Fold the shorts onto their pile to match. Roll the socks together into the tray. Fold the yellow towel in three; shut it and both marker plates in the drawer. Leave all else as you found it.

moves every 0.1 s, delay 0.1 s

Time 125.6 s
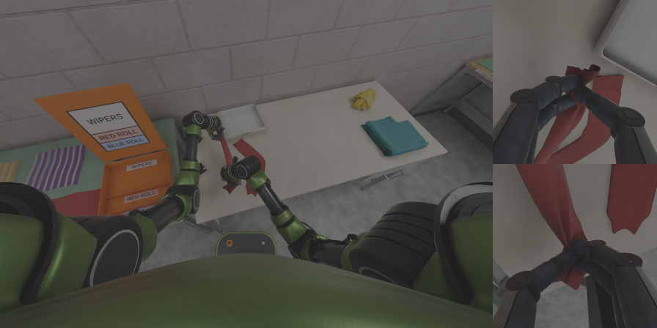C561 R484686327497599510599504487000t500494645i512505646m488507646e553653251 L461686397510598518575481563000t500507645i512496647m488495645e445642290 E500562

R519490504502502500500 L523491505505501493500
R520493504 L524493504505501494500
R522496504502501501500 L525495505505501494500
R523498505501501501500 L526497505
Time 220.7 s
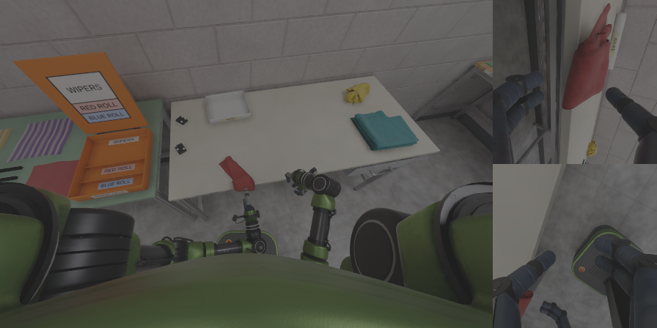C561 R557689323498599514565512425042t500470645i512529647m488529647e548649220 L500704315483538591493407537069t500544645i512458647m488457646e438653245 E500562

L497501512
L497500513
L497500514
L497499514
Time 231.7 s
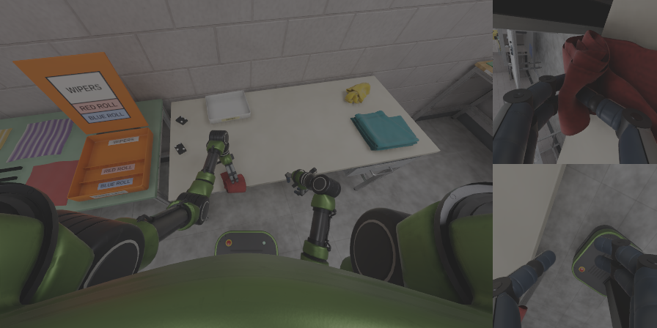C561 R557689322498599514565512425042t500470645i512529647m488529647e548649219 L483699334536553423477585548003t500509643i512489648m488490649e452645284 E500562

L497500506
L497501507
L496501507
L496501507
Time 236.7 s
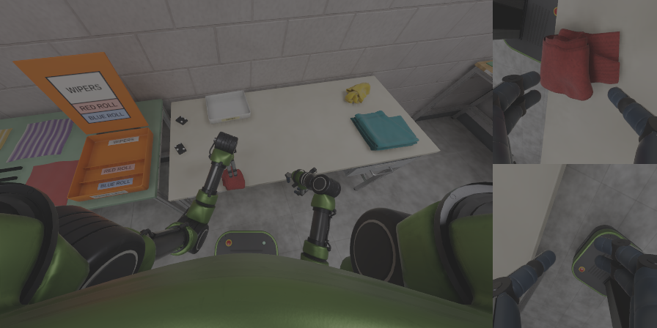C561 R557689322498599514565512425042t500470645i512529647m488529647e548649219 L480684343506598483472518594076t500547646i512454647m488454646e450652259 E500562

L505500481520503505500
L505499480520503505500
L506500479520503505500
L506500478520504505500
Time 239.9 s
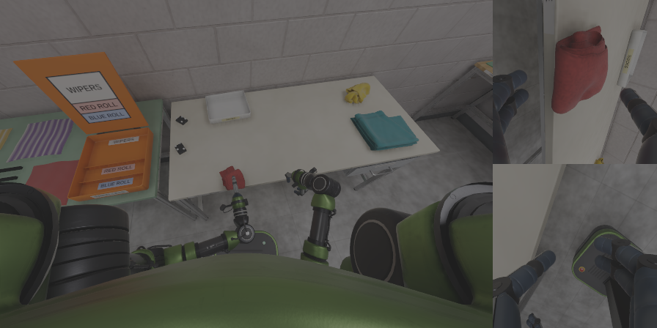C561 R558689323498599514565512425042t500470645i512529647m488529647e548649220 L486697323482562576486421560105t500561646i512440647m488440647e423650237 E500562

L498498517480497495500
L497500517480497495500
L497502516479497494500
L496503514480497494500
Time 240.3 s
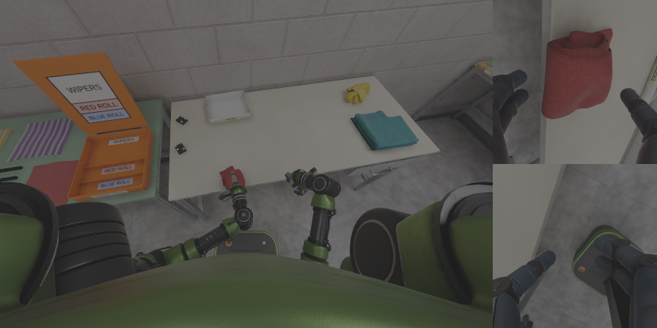C561 R557689323498599514565512425042t500470645i512529647m488529647e548649220 L485698329484580557479440578105t500561646i512440647m488439647e427651234 E500562

L497503513481497495500
L497504511482497495500
L497505509483498495500
L497506508485498495500
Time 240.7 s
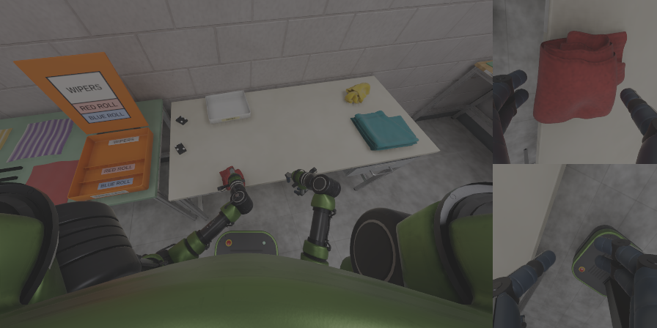C561 R557689323498599514565512425042t500470645i512529647m488529647e548649220 L484700332488592537473462588105t500561646i512440647m488439647e434652235 E500562

L497506506487498496500
L498504504491498497500
hold
hold
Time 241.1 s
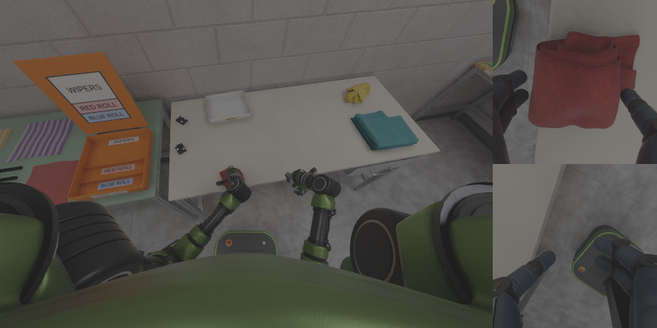C561 R557689323498599514565512425042t500470645i512529647m488529647e548649219 L483701334492597524470474592105t500561646i512440647m488439647e438653238 E500562

hold
Lt500497500i500503500m500504500
L499499499501500501500t500489500i500511500m500512500
L499499499502500501500i500511500m500512500
L499500499503500501500t500490500i500511500m500512500
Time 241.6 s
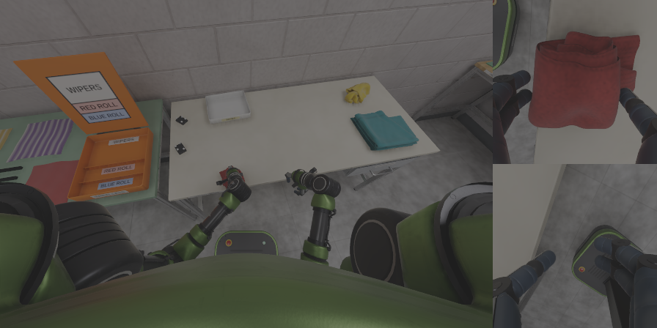C561 R557689323498599514565512425042t500470645i512529647m488529647e548649220 L483701334491596525470473591088t500553646i512448647m488449647e438653238 E500562

L500500499t500489500i500511500m500512500
L500500499502500501500t500489500i500512500m500512500
L500499499502500500500t500489500i500512500m500512500
L500500499502500501500t500489500i500512500m500512500
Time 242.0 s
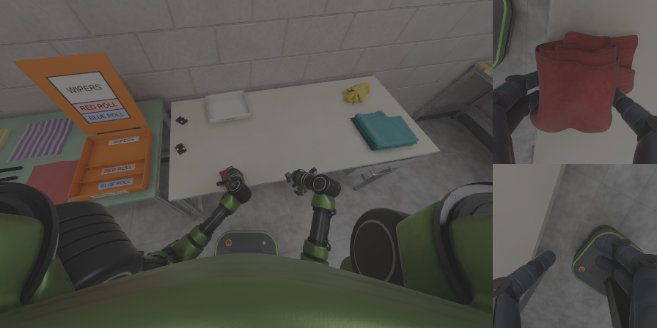C561 R557689323498599514565512425042t500470645i512529647m488529647e548649220 L483701334490596528470470591062t500541646i512461647m488462647e437653237 E500562

L500500500502500501500t500488500i500511500m500506500
L500500500502500501500t500494500i500505500m500505500
L500500500502500500500m500501500
L500500499502500500500t500487496i500511498m500512498
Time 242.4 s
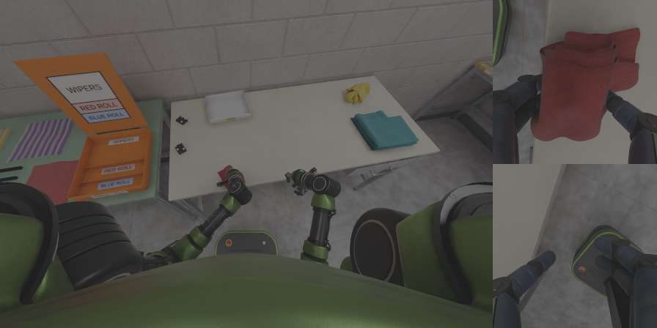C561 R557689323498599514565512425042t500470645i512529647m488529647e548649220 L483701334490595530470468590045t500532646i512469647m488469647e437653237 E500562

L499500499502500501500t500476492i500519495m500520495
L499500499502500501500t500476491i500520494m500520494
L500500499502500501500t500487496i500512497m500512497
L500500500503500500500t500499502i500504501m500504501
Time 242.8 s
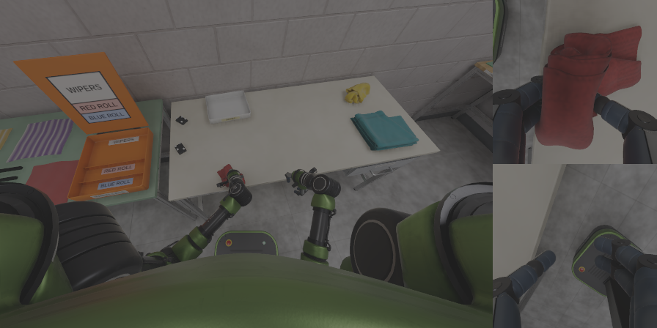C561 R557689323498599514565512425042t500470645i512529647m488529647e548649220 L483702334489594532471466589009t500511640i512485643m488485643e436653237 E500562

L500501500t500502503i500500502m500500502
L499501500502500501500t500502502
L499501499502500501500t500502502m500500501
L500500499502500501500i500500501
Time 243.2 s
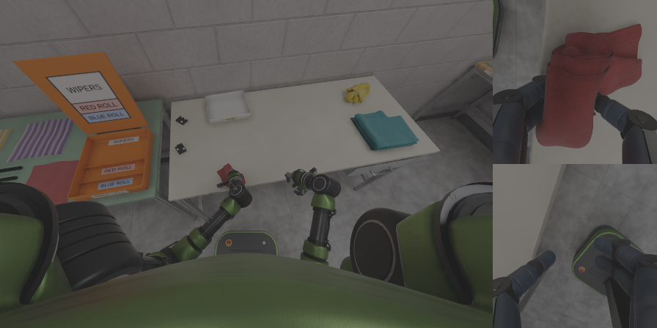C561 R557689323498599514565512425042t500470645i512529647m488529647e548649220 L483702334488593535471463588014t500515643i512484645m488484645e436652236 E500562

L500501499502500500500t500502501
L500501500502500501500
L499501500502500501500
L500501500502500501500m500500501
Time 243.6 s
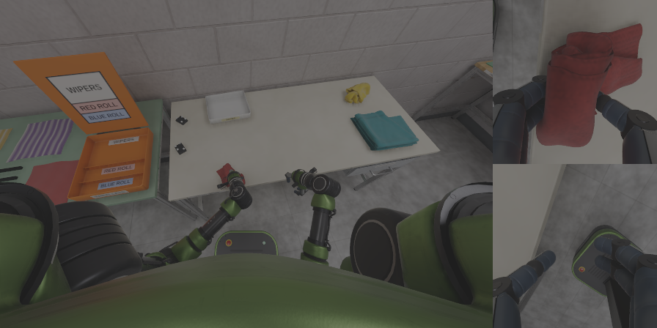C561 R557689323498599514565512425042t500470645i512529647m488529647e548649220 L483702334487592537471460587016t500517644i512484646m488484646e435652236 E500562

Lt500500501i500499500
L500500499501500500500t500501501
hold
Li500501500
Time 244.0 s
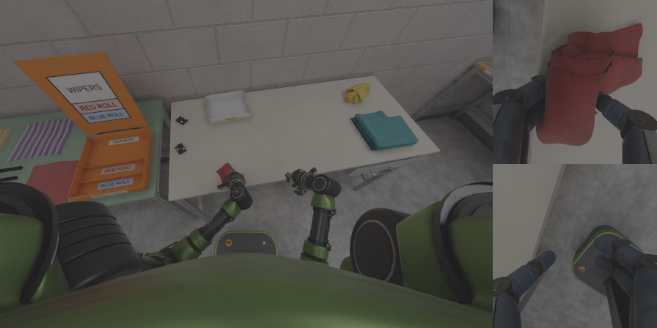C561 R557689323498599514565512425042t500470645i512529647m488529647e548649220 L483703334487591539471459587018t500518645i512483647m488483647e435652236 E500562

Lt500499500
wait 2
L499497501493499497500t500492497i500506498m500506498
L498494502486498495500t500481492i500515494m500515494
L498492503481497493500t500472485i500523490m500523490
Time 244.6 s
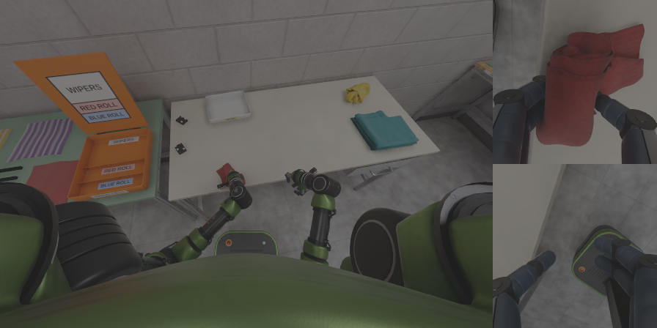C561 R557689323498599514565512425042t500470645i512529647m488529647e548649220 L483702335489594532469466589009t500513644i512487645m488487646e437653237 E500562

L498493503480497493500t500475485i500522490m500522490
L498494503481497493500t500477487i500519491m500520491
L497495503481497492500t500479488i500518492m500518491
L497495503481497492500t500480489i500517493m500518492
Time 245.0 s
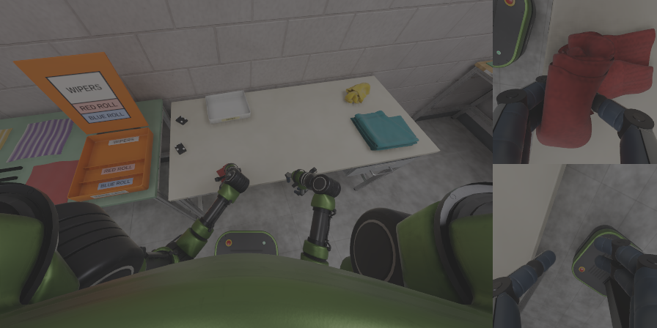C561 R557689323498599514565512425042t500470645i512529647m488529647e548649219 L482700335497600508464492593006t500511643i512488645m488488645e442653242 E500562

L496495503481497492500t500480490m500517492
L496496504481497492500i500517493m500517493
L495497504481497492500t500481491i500517493
L495497504481496492500t500482491m500516493
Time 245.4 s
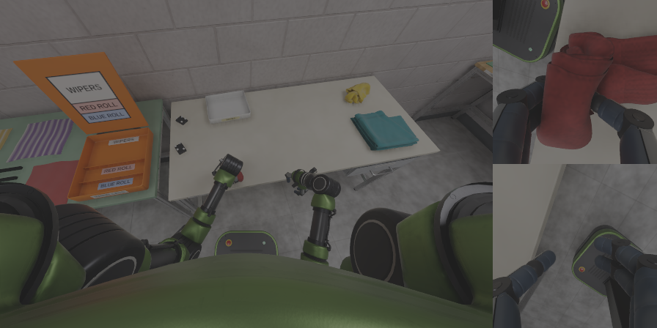C561 R557689323498599514565512425042t500470645i512529647m488529647e548649219 L481699336508598484461518590006t500511643i512487646m488487646e447653251 E500562

L495498504481496492500i500516493
L495498504481496492500t500483492m500516493
L495499504481497491500t500484492i500515493
L495500504481497491500t500484493i500515494m500515494
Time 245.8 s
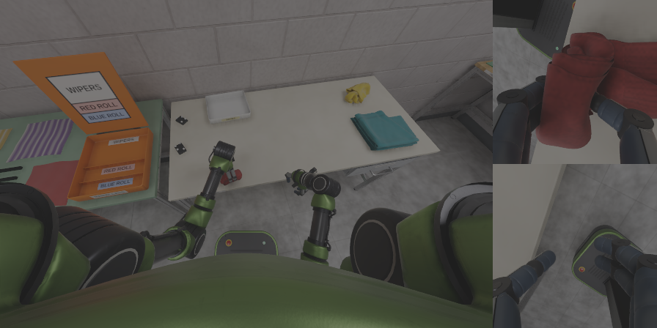C561 R557689323498599514565512425042t500470645i512529647m488529647e548649219 L479698337519591462460542581007t500511643i512487646m488487646e450652262 E500562

L495501504482496490500
L495501505482496490500t500485493
L495501505482496490500i500515494
L494501505482496490500t500486494i500514494m500515494
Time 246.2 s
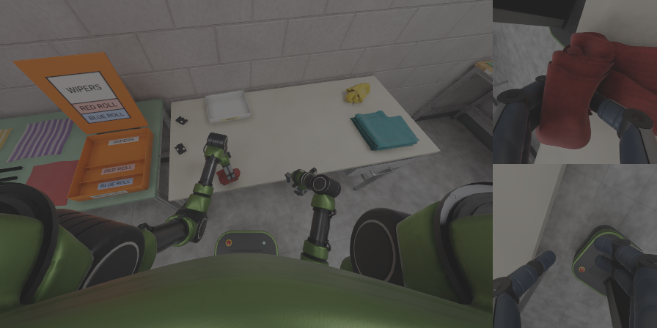C561 R557689322498599514565512425042t500470645i512529647m488529647e548649219 L478699339532576444463565567007t500510643i512487646m488487646e450649273 E500562

L494502505482496490500t500487494m500514494
L494503505482497490500i500513494
L495503505483497491500t500488495i500513495m500513495
L497502503489498494500
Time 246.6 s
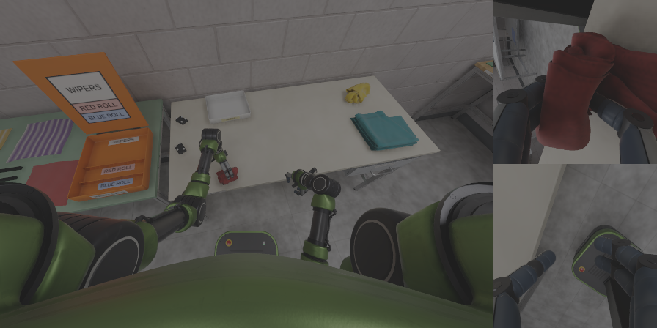C561 R557689322498599514565512425042t500470645i512529647m488529647e548649219 L476699340543557430470582549007t500510643i512487646m488486646e449645285 E500562

L498501501495499497500
Li500512495
L500499498t500489496
Lm500513495
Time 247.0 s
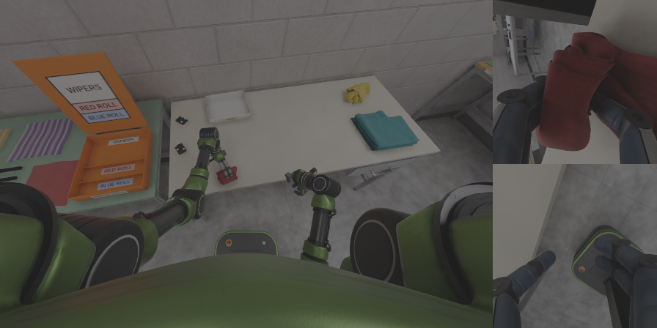C561 R557689322498599514565512425042t500470645i512529647m488529647e548649219 L476700341545553428472585545007t500510643i512487646m488486647e448644287 E500562

hold
Lm500512495
Lt500490496i500511496
Lt500491497m500511496
Li500510496
Lt500492497m500510496
Li500509496
Lt500493498i500508497m500509497
Lt500494498m500508497
L500498499t500502500i500501499m500501499
Lt500513502i500491500m500491500
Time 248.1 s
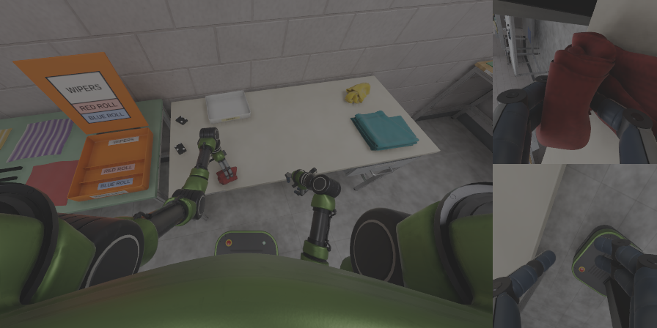C561 R557689322498599514565512425042t500470645i512529647m488529647e548649219 L476700340545553428472585545008t500511644i512486647m488486647e449644287 E500562

L500497499t500518502i500485500m500486500
L500497499t500517501i500485500m500485500
L500496499t500510500i500491500m500491500
L500497498t500506500i500497500m500497500
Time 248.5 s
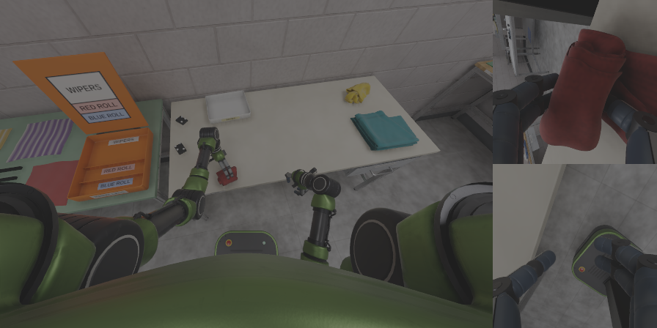C561 R557689322498599514565512425042t500470645i512529647m488529647e548649219 L476699340545553428472585545039t500528645i512472647m488472647e449644287 E500562

L500497498
L500497499
L500497499
L500497499
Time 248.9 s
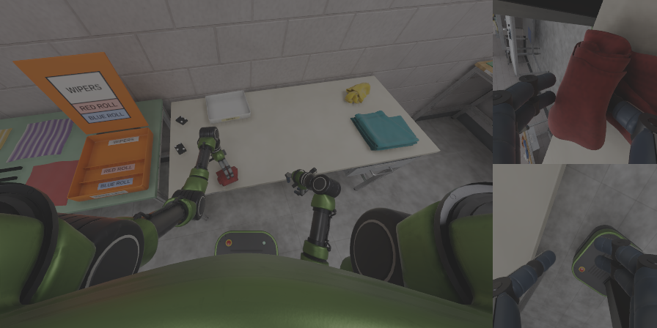C561 R557689322498599514565512425042t500470645i512529647m488529647e548649219 L476698340545553428472585545044t500531645i512471647m488471647e449644287 E500562

hold
hold
L500499499t500499500
Lt500498500
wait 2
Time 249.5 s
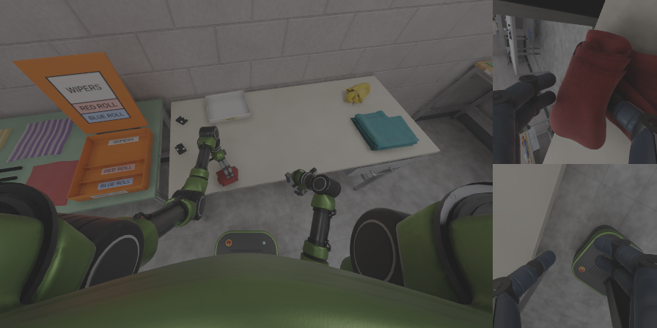C561 R557689322498599514565512425042t500470645i512529647m488529647e548649219 L476697340545553428472585545043t500530645i512471647m488471647e449644286 E500562

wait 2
L495499507
L491499514500499500500
L488499519
L487499520502500501500
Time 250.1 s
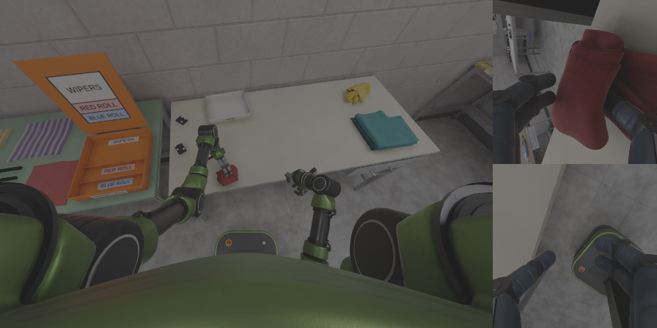C561 R557689322498599514565512425042t500470645i512529647m488529647e548649219 L474697344546553428472585545042t500530645i512471647m488471647e448642291 E500562

L487494519505500504500
L488489518508500506500
L492490512507500505500
L496494505
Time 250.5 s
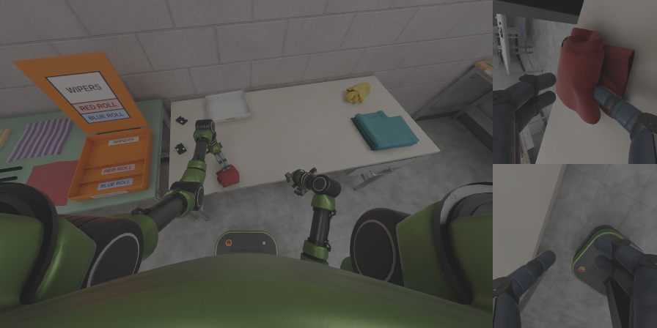C561 R557689322498599514565512425042t500470645i512529647m488529647e548649219 L470695351543560432467580550042t500530645i512471647m488471647e447641293 E500562

hold
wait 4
L501499499
hold
hold
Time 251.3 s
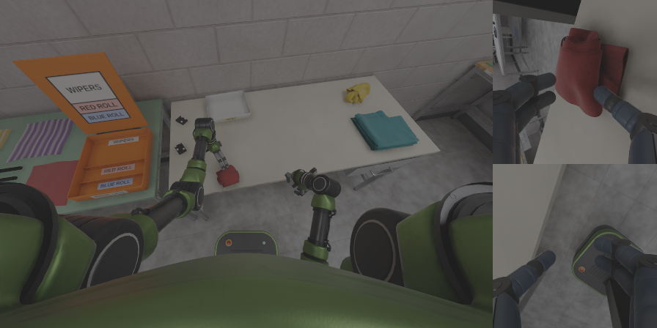C561 R557689322498599514565512425042t500470645i512529647m488529647e548649219 L469694351542561433467579551042t500530645i512471647m488471647e447641293 E500562

hold
L499494500506500503500t500504500i500496500m500496500
L499489500512501506500t500512500i500488500m500487500
L500484498517501509500t500520500i500480500m500479500
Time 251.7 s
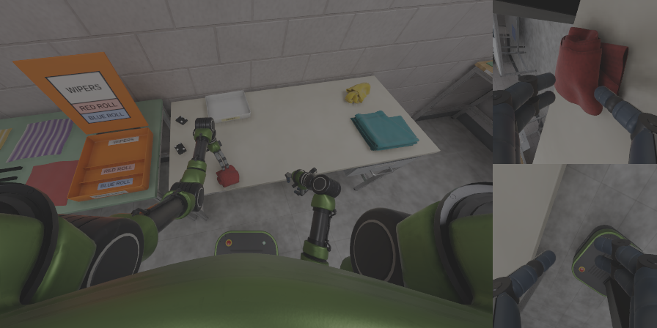C561 R558689322498599513565511425042t500470645i512529647m488529647e548649219 L469693351540566437465575556051t500535646i512467647m488467647e448642290 E500562

L502483494518501510500t500520500i500479500m500479500
L504483492518501511500t500514500
L506484491518501511500
L506486490518502511500
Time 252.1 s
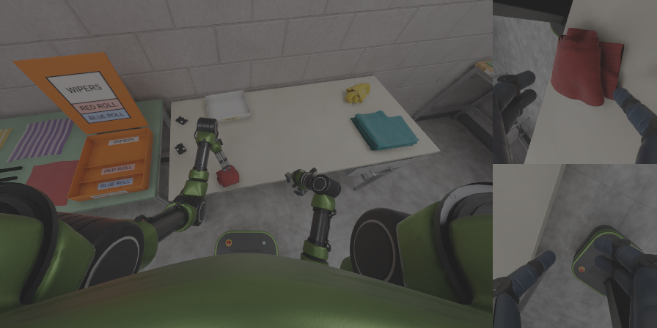C561 R557689322498599514565512425042t500470645i512529647m488529647e548649219 L470687350529584454457555571090t500554646i512447647m488447647e450647280 E500562

L506489489517502511500
L505493489517501511500
L506496489518501510500
L505498489518501510500
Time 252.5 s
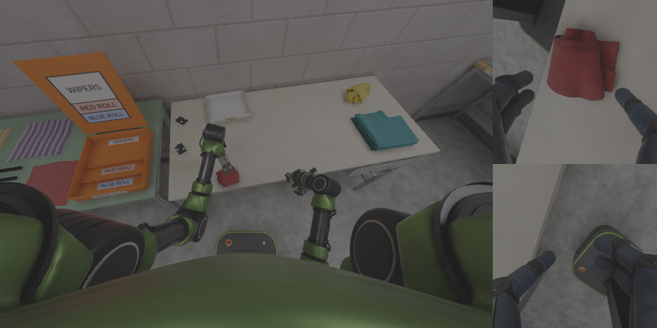C561 R557689322498599514565512425042t500470645i512529647m488529647e548649219 L472685347516595473452532582092t500555646i512446647m488446647e451651268 E500562

L505499489518501510500
L505500488518501510500
L505502488519501510500
L506503487519501510500
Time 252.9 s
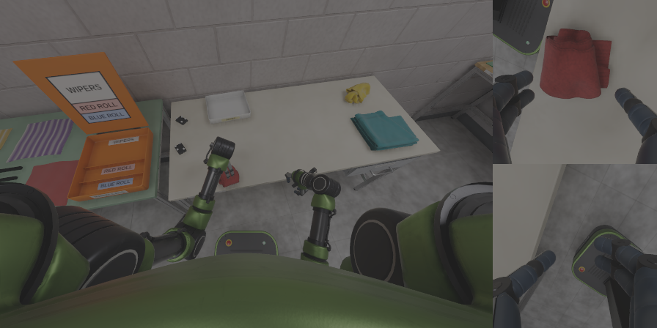C561 R557689323498599514565512425042t500470645i512529647m488529647e548649219 L473685344503600495451506587092t500555646i512446647m488446647e449653255 E500562

L505505487519501510500
L505506487518501511500
L505508487517501510500
L504505491512501507500
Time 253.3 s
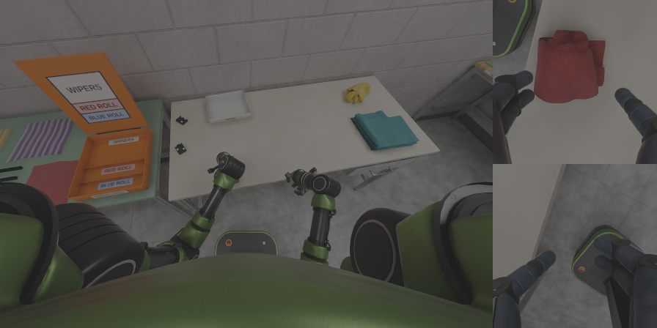C561 R557689323498599514565512425042t500470645i512529647m488529647e548649220 L475687340489597520453477585092t500555646i512446647m488446647e444653244 E500562

L502503495
hold
hold
hold
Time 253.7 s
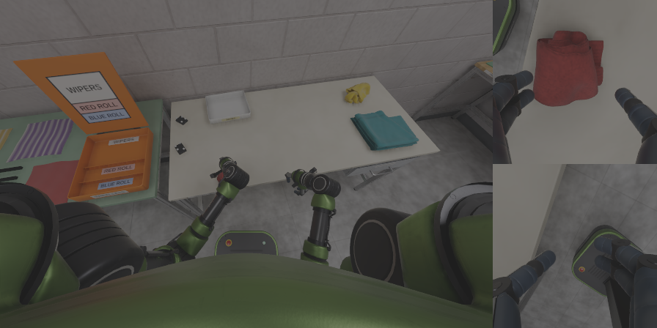C561 R557689323498599514565512425042t500470645i512529647m488529647e548649220 L476688339487596523454474585092t500555646i512446647m488446647e442653242 E500562

L498505498500499500500t500505500i500495500m500495500
L497511497500498500500
L497517497500496500500
L497519498500496499500
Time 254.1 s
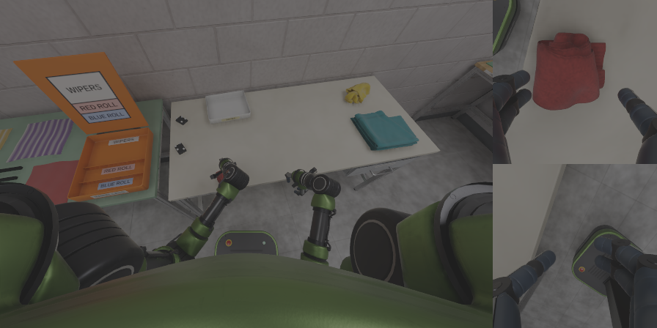C561 R557689323498599514565512425042t500470645i512529647m488529647e548649220 L475691339487597523452474584101t500560646i512442647m488442647e442653242 E500562

L498520498500496499500
L499521498
L500520499
L500517499
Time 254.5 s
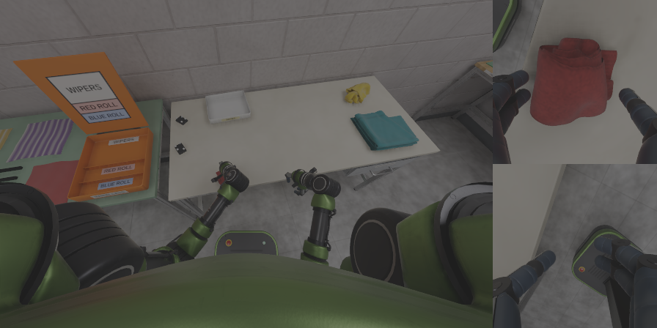C561 R557689323498599514565512425042t500470645i512529647m488529647e548649219 L474699339487597522449474582101t500560646i512442647m488442647e441653241 E500562

L500510499
hold
hold
hold
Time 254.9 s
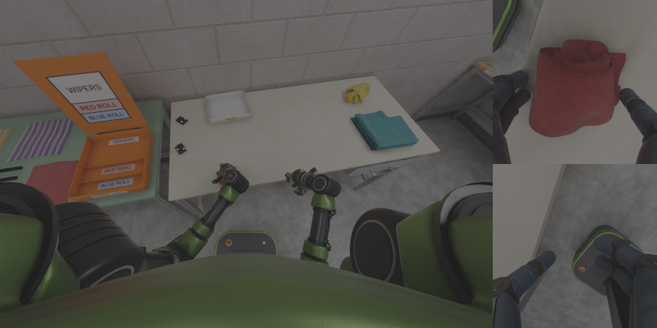C561 R557689323498599514565512425042t500470645i512529647m488529647e548649220 L475701339487597522449474582101t500560646i512442647m488442647e441653241 E500562

L500500499500499501500t500493500i500508500m500507500
Lt500489500i500511500m500510500
L500500500501499501500t500489500i500511500m500510500
L499500500501500501500t500489500i500511500m500511500
Lt500489500i500512500m500511500
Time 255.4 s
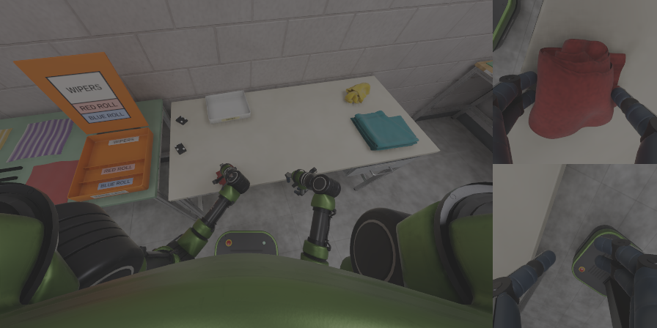C561 R557689323498599514565512425042t500470645i512529647m488529647e548649219 L474702339485596523448473581074t500546646i512456647m488455647e442653242 E500562

L500501499501500501500t500489500i500512500m500511500
Lt500488500i500512500m500511500
Lt500488500i500512500m500512500
L499500499501500500500t500488500i500512500m500512500
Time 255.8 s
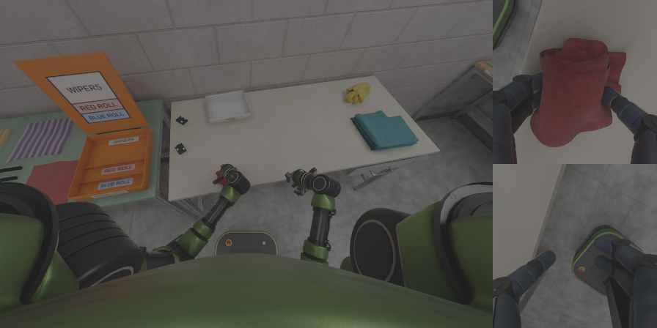C561 R557689323498599514565512425042t500470645i512529647m488529647e548649220 L475702339485596523449472581050t500534646i512468647m488466647e441653242 E500562

Lt500487500i500513500m500513500
L500500499501500501500t500487499i500513499m500513499
L500500499i500508499m500513499
L500501499501500501500t500487495i500510497m500511497
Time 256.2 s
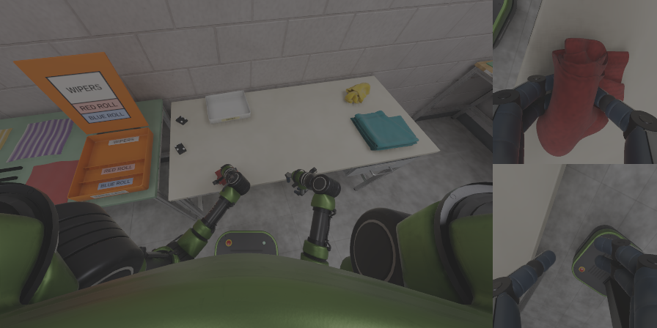C561 R557689323498599514565512425042t500470645i512529647m488529647e548649220 L474702339484596524449471581022t500520646i512481647m488480647e441653241 E500562

Lt500476489i500519493m500518493
L500501499501500500500t500468482i500525489m500524489
L500501499501500500500t500472484
hold
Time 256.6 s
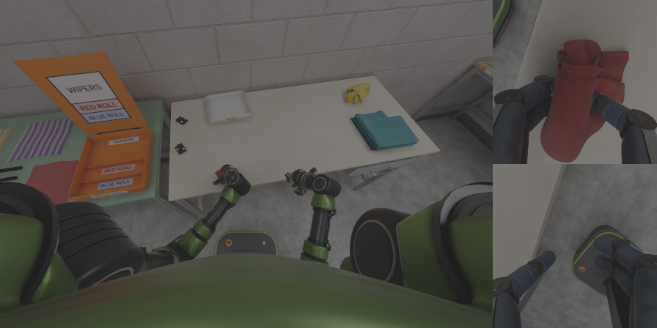C561 R557689323498599514565512425042t500470645i512529647m488529647e548649220 L474702339484595525449470580010t500514643i512486645m488486645e441653241 E500562

L500501499501500501500t500473485m500520491
hold
hold
L500501500501500500500
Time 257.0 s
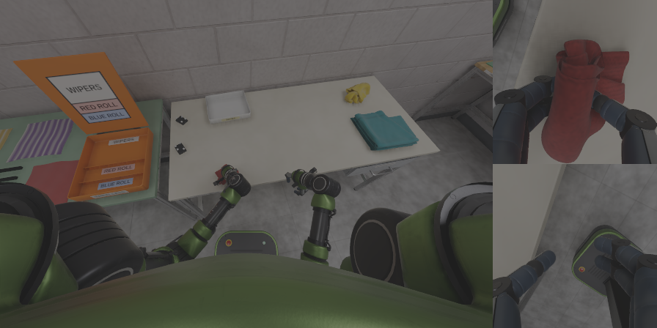C561 R557689323498599514565512425042t500470645i512529647m488529647e548649220 L474703338483595526449469580010t500514643i512486645m488486645e441653241 E500562

hold
L500502499501500501500
L500501499501500501500
L500502499
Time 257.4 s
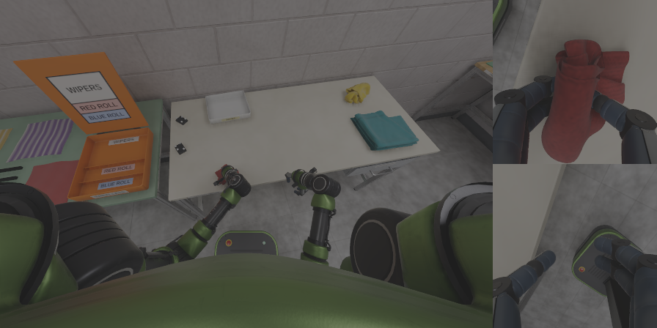C561 R557689323498599514565512425042t500470645i512529647m488529647e548649220 L475703339482595527449468580010t500514643i512487645m488486644e441653241 E500562

L500502499501500500500
hold
L499502499501500501500
L499502500501500501500
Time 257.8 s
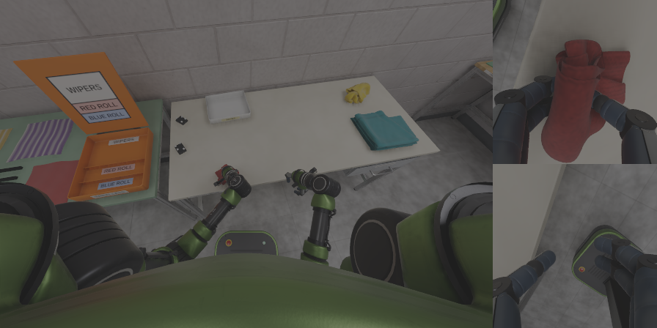C561 R557689323498599514565512425042t500470645i512529647m488529647e548649220 L475703339482594528449467580010t500514643i512487645m488486644e441653241 E500562

hold
L500502499501500500500
L500502499
hold
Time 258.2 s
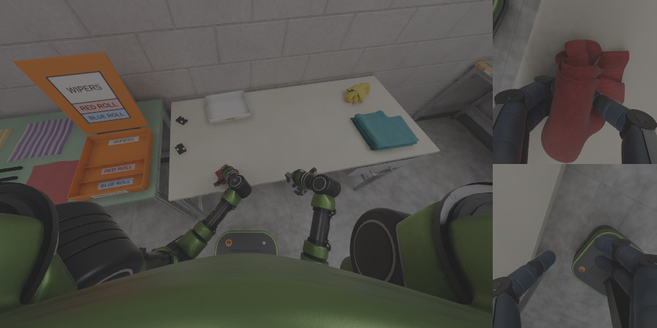C561 R557689323498599514565512425042t500470645i512529647m488529647e548649220 L475703339482594529449466579010t500514643i512487645m488487644e441653241 E500562

hold
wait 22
L498499501494500497500
L497496502488501493500
L497494503484501490500
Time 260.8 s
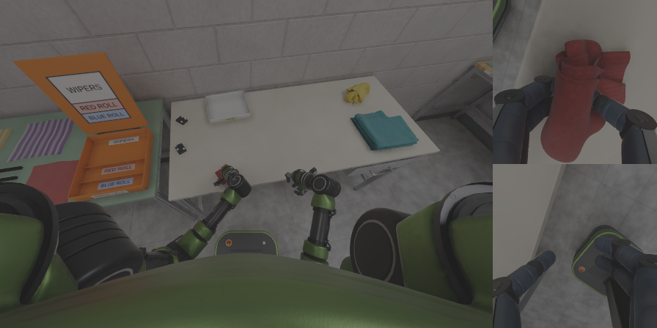C561 R557689323498599514565512425042t500470645i512529647m488529647e548649220 L474703339485596523448473581010t500514643i512487645m488487644e442653242 E500562

L497493503483500489500
L497494503483499489500
L496494504483499489500
L496495504483499489500i500522490
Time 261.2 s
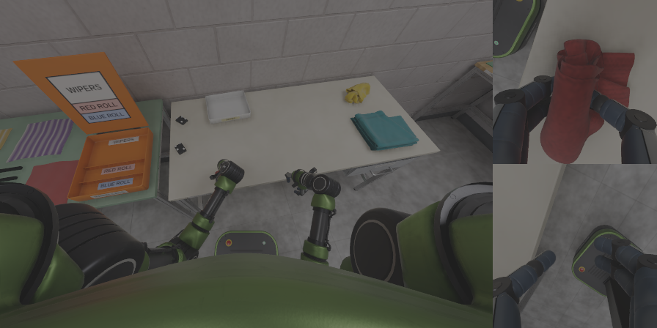C561 R557689323498599514565512425042t500470645i512529647m488529647e548649219 L474701339499600502446498584010t500513643i512486645m488486645e445653247 E500562

L496495505483498489500
L496495505483498489500
L496496505483498489500t500475486
L496497505483498489500
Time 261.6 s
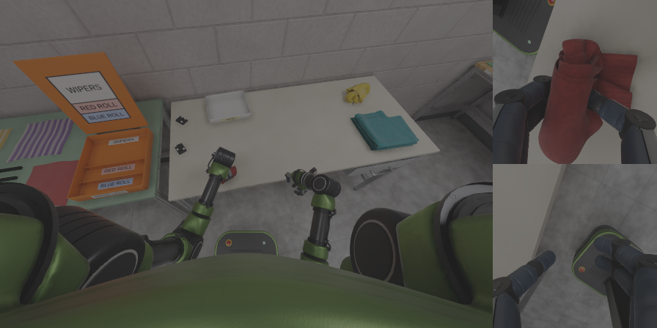C561 R557689323498599514565512425042t500470645i512529647m488529647e548649219 L472700341513597481446523581010t500512642i512485646m488485645e448653256 E500562

L495498505484498489500
L495498505484499488500t500476487
L495499505484499488500
L495500506483499488500t500477488
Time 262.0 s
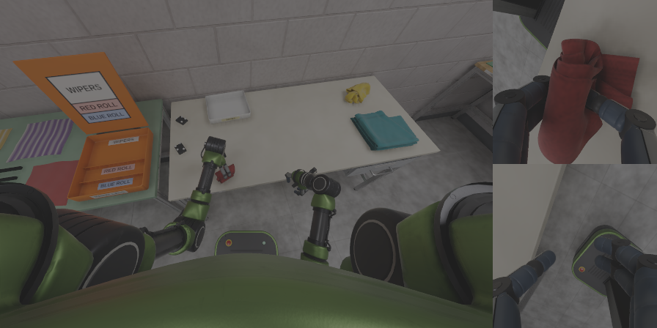C561 R557689323498599514565512425042t500470645i512529647m488529647e548649219 L471699343529587460450549571009t500511642i512485646m488485646e449651266 E500562

L495501506483498489500i500523489
L495501506484499489500m500521490
L495501506484499488500
L494502507484499488500t500479489i500523489
